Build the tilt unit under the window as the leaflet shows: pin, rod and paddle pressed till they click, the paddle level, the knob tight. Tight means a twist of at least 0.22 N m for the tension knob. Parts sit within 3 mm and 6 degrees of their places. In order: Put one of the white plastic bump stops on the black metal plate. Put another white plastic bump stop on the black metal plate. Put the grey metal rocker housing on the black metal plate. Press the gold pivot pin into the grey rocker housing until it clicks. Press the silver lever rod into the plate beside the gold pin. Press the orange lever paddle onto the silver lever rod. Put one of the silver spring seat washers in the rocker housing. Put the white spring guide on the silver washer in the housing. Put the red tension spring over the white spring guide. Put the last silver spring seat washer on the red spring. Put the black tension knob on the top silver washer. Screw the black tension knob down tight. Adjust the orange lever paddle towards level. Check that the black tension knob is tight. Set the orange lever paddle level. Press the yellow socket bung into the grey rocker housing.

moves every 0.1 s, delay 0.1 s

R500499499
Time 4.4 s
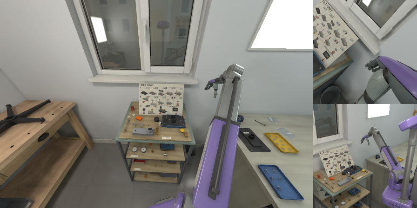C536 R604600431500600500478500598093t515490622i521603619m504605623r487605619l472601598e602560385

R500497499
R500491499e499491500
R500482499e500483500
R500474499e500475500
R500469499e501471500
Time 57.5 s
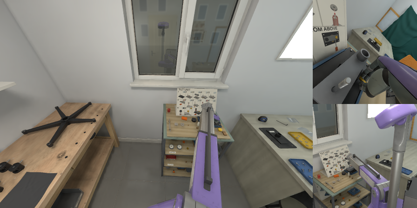C536 R634685428500600498600500502010t515537621i523562623m506561623r492528565l483531557e596633402

R499500471501504500500r500501506l500500505
R498500467501505499500t500494500i501503500l500501510
R495501469500504499500l500501506
R490502476500503500500i501498500r500501503
R487502487t500499501i500499500r499501503l500501502
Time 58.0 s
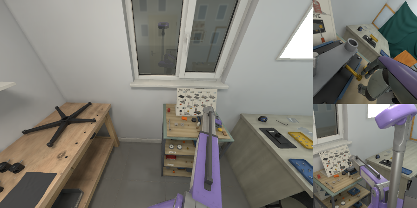C536 R632686415501600500600499496024t515529621i524568623m506567623r492529572l482531565e594634391

R487501496500501500500l500501504
R493499505r500501503l500501502
R497498510r500501503l500501502
R500497513l500501502
R500497513l500500503
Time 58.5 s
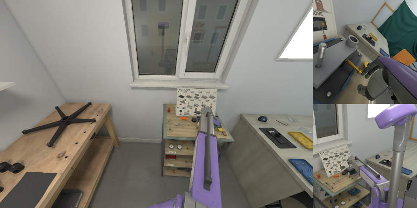C536 R629686415501600500600499495024t515528622i523567623m506567623r492531577l482532568e591634390

R501497515r500500501l500500503
R501498516l500500501
R501498518l500500501
R500499518i502501501
R500500519i502501501
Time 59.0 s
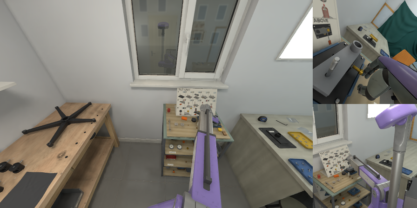C536 R629685422500600499600500494024t515528622i522566623m506567623r491531578l482532570e591633397

R500500518
R501500515i503501500
R500500513i503502500
R500500509
R500500507i503502500
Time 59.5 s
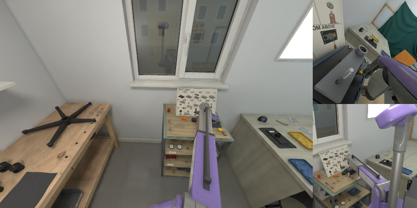C536 R629685428500600499600499494024t515528622i523566623m506567623r491531578l482532570e592633403

Ri504502500
hold
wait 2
R499499498t500502500i502501500m500498500
R498496492t501504499i501500500
R496487492t501510497i499497499m500496498r500499497l501500498
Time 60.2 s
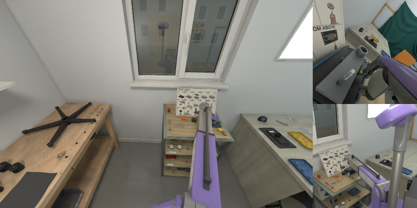C536 R629685428500600500600499494023t515528622i524566623m506567623r491531578l482532570e592633403

R490478495t502515495i498493499m500493498r500499496l502499496
R472474499t500498500i499499500m501500500r499500500l500500501
R453477501t499493502m500502501r500501501l500500502
R438485502r500501502
R432493502
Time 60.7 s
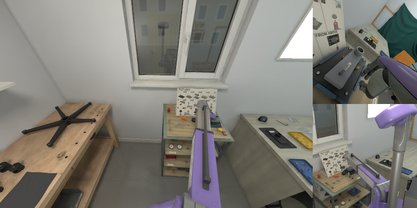C536 R619676426501600500600499495014t515534621i523564622m507563622r491531577l482532569e583626400

R429501502
R428505502
R428508502
R428509502
R429510502
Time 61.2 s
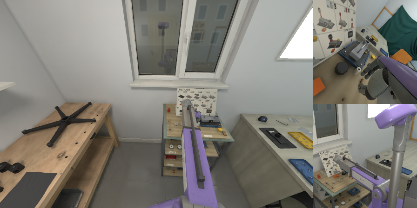C536 R586676427501600500600499495020t515530622i523565623m506565623r491532578l482532570e555626400

R429510502
R429510502
R430511502
R436511502
R443510502
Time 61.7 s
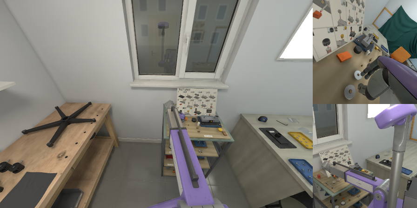C536 R552681428501600500600499495020t515530622i523565623m506565623r491532578l482532570e526630401

R456508501
R470506500
R485504500
R495501500
hold
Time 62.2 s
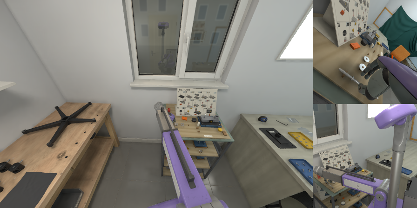C536 R533685429501600500600499495020t515530622i523565623m506565623r491532578l482532570e510633402

hold
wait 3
R502499499
hold
hold
hold
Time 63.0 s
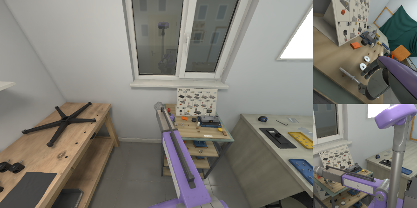C536 R533685429501600500600499495020t515530622i523565623m506565623r491532578l482532570e510633402

R500505499
R500511498
R500514498501500501500
R501511498
R501508499
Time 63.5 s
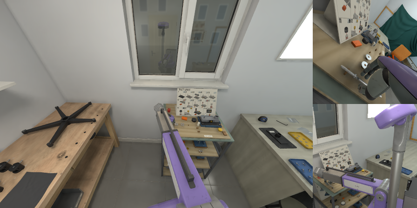C536 R533689429500600500600500495020t515530622i523565623m506565623r491532578l482532570e510636402

R501506499
hold
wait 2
Rt500502500m500499500
Rt500505500i500497500m500496500
hold
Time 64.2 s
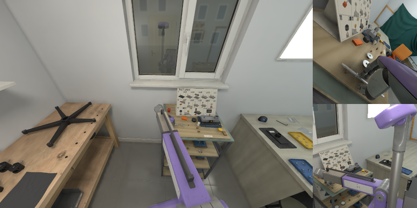C536 R533692429500600500600500495019t515531622i523565623m506564623r491532578l482532570e510639402

Rt500505500m500496500
Rt500504500i500497499m500496500
Rm500496500
Rt500504500i500498500m500496500
Rt500504500i500500501m500496500
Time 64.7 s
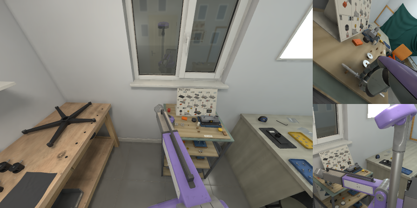C536 R533692429500600500600500495007t515537622i523560622m506558623r491532578l482532570e510639402

Rt500499500m500501500
Ri500498500
Ri500496499
Ri500496499
Ri500496499
Rt501505498i500499500m500498499r500500499
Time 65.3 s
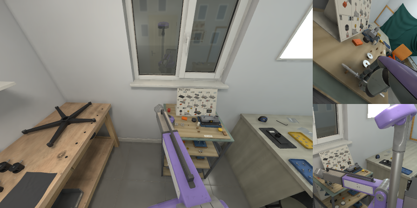C536 R533692429500600500600500495007t515536622i524558622m506559623r491532578l482532570e510639402

Rt501509497i499498499m500496498r500499496l501500498
Rt502513495i499496499m500494497l502499496
Rt501511496i499495499r500499496
R500495499r500499496l502499496
R502490499t501509497i499494498r500499496l501499496
